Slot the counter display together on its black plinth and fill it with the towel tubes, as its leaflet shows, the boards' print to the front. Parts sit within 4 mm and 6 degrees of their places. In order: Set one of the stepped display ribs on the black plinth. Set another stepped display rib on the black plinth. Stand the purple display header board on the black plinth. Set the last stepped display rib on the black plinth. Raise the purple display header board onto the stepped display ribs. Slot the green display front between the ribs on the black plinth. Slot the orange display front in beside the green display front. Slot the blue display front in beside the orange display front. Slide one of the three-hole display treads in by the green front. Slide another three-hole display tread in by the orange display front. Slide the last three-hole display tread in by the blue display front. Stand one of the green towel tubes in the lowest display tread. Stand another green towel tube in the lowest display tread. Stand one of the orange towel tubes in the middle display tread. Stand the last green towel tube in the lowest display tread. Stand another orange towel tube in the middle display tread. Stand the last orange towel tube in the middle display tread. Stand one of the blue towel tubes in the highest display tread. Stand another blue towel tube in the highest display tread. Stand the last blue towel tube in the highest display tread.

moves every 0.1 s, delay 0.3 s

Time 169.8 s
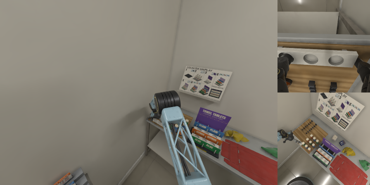C527 R561705459526594520429504570144t500414677i530616664m500581679r470620661e540570353

R501493499i500493504r500492505
R499485499r500492505
R491482497501500501500
R481484492i500495503r500493504
R480484484500499500500i500494503
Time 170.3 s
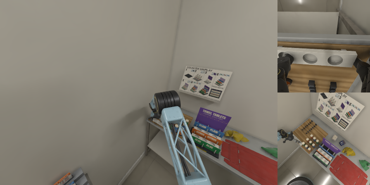C527 R561703458526594520429504570142t500415677i530606671m500580679r470608670e540567351

R487481477501499500500
R504478470501499501500r500497501
R520477465i500497501m500484503
R535477462499499500500i500497501r500497501
R544478461i500497501r500496501
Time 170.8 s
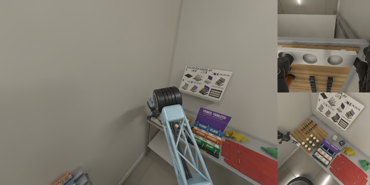C527 R554694450524594523428502569142t500415677i530598675m500580679r470600674e538556342

R549479463499499500500
R551479464
R552479466
R552479468499500500500
R553478471499499500500
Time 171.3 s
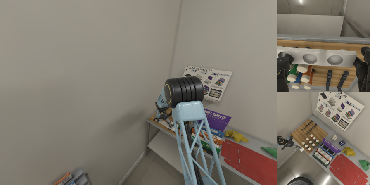C527 R575682430524594523426502568142t500415677i530594676m500580679r470594676e551539326

R554477474499499499500
R556475479499499499500
R556474485
R559476495499499500500
R561480504
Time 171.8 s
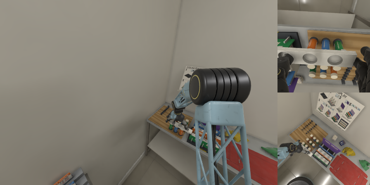C527 R604670414524594523425502566142t500415677i530594676m500580679r470594676e566529312

R562489508
R564495508e528511511
R564499507500499500500
R562502506
R553504503
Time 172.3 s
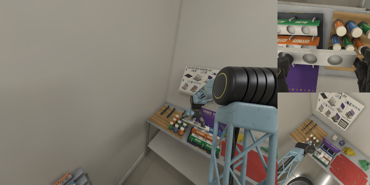C527 R637660413523595522424503565142t500415677i530594676m500580679r470594676e582531311

R539505502501500499500
R521508501
R508512500
R501508500
hold
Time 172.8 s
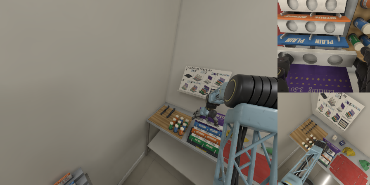C527 R664662415523595522424503565142t500415677i530594676m500580679r470594676e596538316

hold
R499500500
hold
R499500500
R499500500
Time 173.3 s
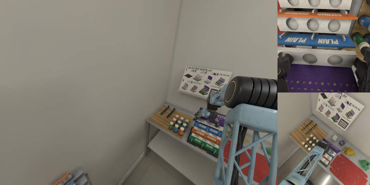C527 R665664415523594523424503565142t500415677i530594676m500580679r470594676e597538316

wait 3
R500501501
R502502502499500500500
R504503502
R503503502499501499500
R502504501
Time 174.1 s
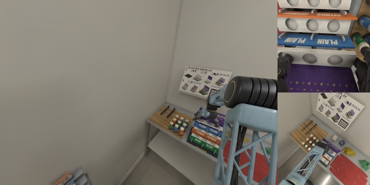C527 R665665416523595523424503565142t500415677i530594676m500580679r470594676e597539317

R500504501
R501505500
R501505499
R500505500
R500505500
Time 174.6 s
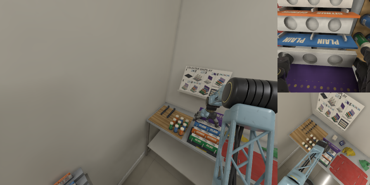C527 R666667417524595521424505565142t500415677i530594676m500580679r470594676e597541319

R500505500
R500505499
R500505499
R500505499
R500505500
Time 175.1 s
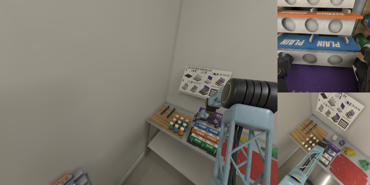C527 R666670417524595521424505565142t500415677i530594676m500580679r470594676e597542320

R501505500
R500505500
R500504500
R500503500
hold
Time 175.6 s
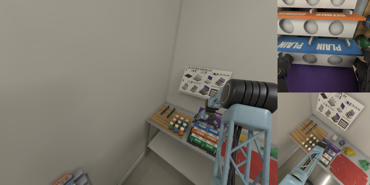C527 R667673416524595521424505565142t500415677i530595676m500580679r470594676e598543321

hold
Rt500508502m500489502
Rt500502501m500497501
Rt500499500m500501500
hold
Rt500499500m500501500
hold
R500500500t500498501i500502499m500502501r500502499
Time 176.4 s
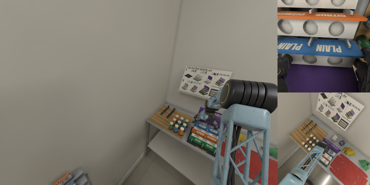C527 R667674416524595521424505565146t500412676i530595676m500581679r470594676e598543322

R500497500i500503499
R500493500m500501500
R500491500i500506497m500501499r500506497
R500491500t500501500i500515491m500503499r500517491
R498492500t500500499i500516490m500504499r500518490
R497493500t500499499i500521485m500501499r500522485
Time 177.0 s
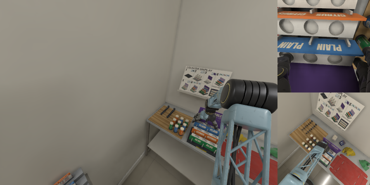C527 R667672416524595521424505565150t500410677i530599675m500584680r470597674e598542321

R495495501500499501500t500502499i500515489m500496499
R493496501t500506499m500492499
R492496500t500509500m500490500
R490496501499499500500t500510500m500490500
R486497501499498500500t500509500m500490500
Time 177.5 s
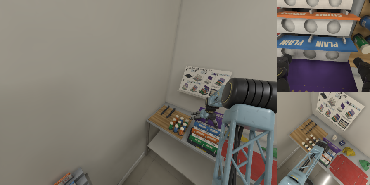C527 R664669417523595522424504565145t500413676i530624657m500581678r470624658e597541319

R482497502499497501500t500508500m500489500
R479496502499497501500t500507499m500489500
R479497503499497501500t500507499m500489500
R478498503499496501500t500507499m500489500
R477499503499495502500t500508500m500489500
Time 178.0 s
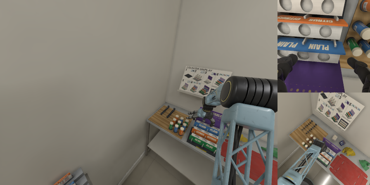C527 R656667417522595521421504562115t500426677i530625657m500565678r470624657e593538318

R476499503499494502500t500509500m500489500
R476500504498494502500t500510500m500489500
R475500504498494502500t500510500m500489500
R475501505498493502500t500510500m500489500
R476502505497492502500t500509500m500488500
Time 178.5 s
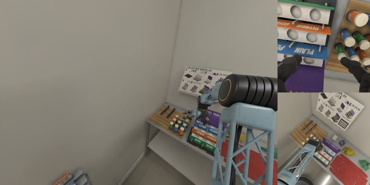C527 R644666419517596521416504554087t500438676i530625657m500548678r470624657e591537317

R476503506497491502500t500509500m500495500
R476504507497491502500t500510500m500495500
R477504506497490502500t500511500m500497500
R477505507496489502500t500511500e498505508
R477505508496488502500t500511500
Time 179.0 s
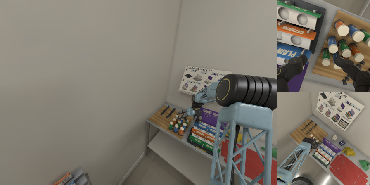C527 R630667422511598518408503540060t500451676i530625657m500535678r470624657e590537318

R476504509496488502500t500502499i500499501m500494499r500499501
R477504508495488502500t500501500i500500499m500499500r500500499
R477505508496488502500t500503500
R476506510496488502500t500503500i500500499m500498500r500501500
R477507509496489501500t500507499i500499500m500492498r500498502
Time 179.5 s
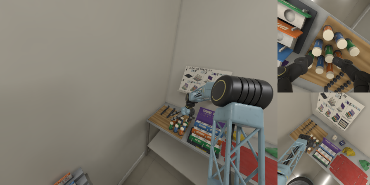C527 R617670426505599512402503518045t500461676i530624658m500530678r470624658e589541323

R478507509496490501500t500502500i500505496m500502500r500501500
R479508508497491501500i500505496
R479508508497491501500r500501499
R481509507497492500500i500504496
R484508507498495500500
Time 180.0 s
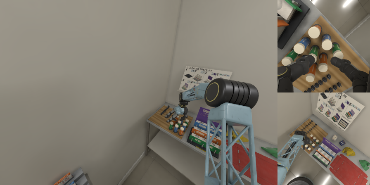C527 R605674431501600505400501498041t500466676i530621661m500530678r470625657e589546329

R487507506499496500500
R488508505499496501500
R489508505499496501500
R491507503499497500500
R494506501
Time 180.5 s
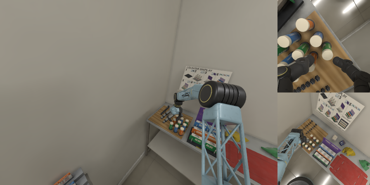C527 R596678435500600501401500487043t500466676i530625657m500532678r470625657e587550335

R497506501
R499506501
R499505500
R499503500500499500500
hold
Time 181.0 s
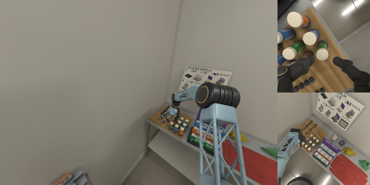C527 R593682436500600500401500484043t500466676i530625657m500532678r470625657e586553337

hold
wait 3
R501499499
hold
hold
hold
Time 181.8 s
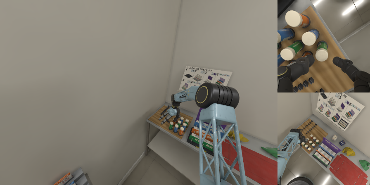C527 R593683436500600500401500483043t500466676i530625657m500532678r470625657e587553337

R502505500
R504510499
R504512499
R501510499t500502500m500498500
R500509500t500505500m500495500
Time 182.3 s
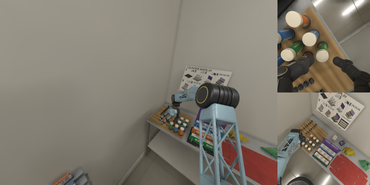C527 R594685435500600500401500483043t500466676i530625657m500532678r470625657e587554338

R500509500t500508500m500492500
R500506500t500501500m500499500
Rt500504499i500498502m500495499r500498502
Rt500507498i500494505m500490497r500494505
Rt500510497i500493506m500485495r500493506
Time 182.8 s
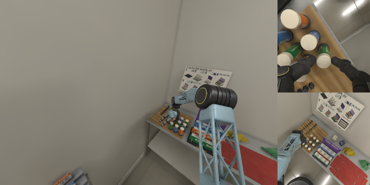C527 R594690435500600500401500483033t500471676i530625657m500527678r470625657e588556339

R500498500i500492506r500492506
R500489500t500509498i500492506r500492506
R500478501i500492506m500487496r500492506
R501464503i500492505r500492505
R503454506499500501500i500492505r500492505
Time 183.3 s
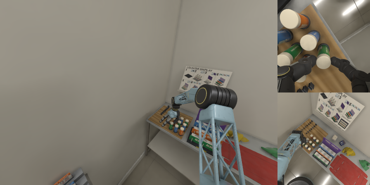C527 R594688435500600500401500483029t500472675i530615664m500525677r470615664e588555339

R508450506i500492505r500492505
R514454503i500492505r500492505
R523464493i500492504r500492504
R532476481500499500500
R540487468i500495502r500495502
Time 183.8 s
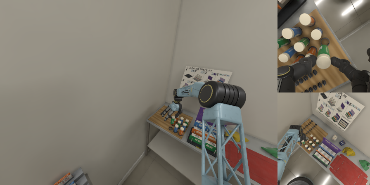C527 R598665437499600500401499483029t500473676i530603672m500525677r470603672e588548332

R544494458500499500500
R545499454
R543503452499499500500e510484471
R542506451499499500500
R541508451500499500500
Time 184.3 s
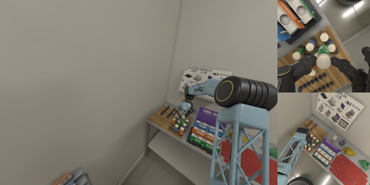C527 R619658420499600501402499482029t500473676i530596676m500525677r470596676e595539318

R542509451500499500500
R543510453499498500500
R545512456
R548513461499499500500
R548513470
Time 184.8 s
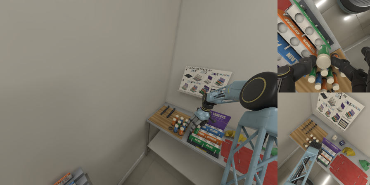C527 R642662393499600500402499479029t500473676i530596676m500525677r470596676e602533303

R543512479
R529512489
R515510496500499500500
R505506500
R501502500
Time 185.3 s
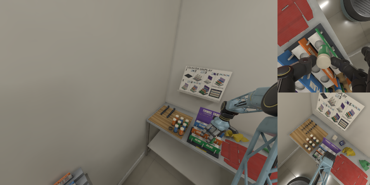C527 R664669378499600500402499478029t500473676i530596676m500525677r470596676e612535299

hold
hold
R501501500500501499500
R501502499500501498500
R500502499
